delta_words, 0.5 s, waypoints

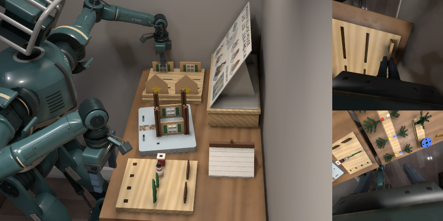R -215 873 887, 0 100 0, -31 0 -95, 84. L -83 1134 1889, 0 100 0, 12 0 99, 6. Base. Camera 1202, -4 60 80, 100 6 0

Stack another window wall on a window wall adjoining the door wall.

R near 1 tipaway 0 close 1 L up 30 tipleft 1 close 6 B500500500
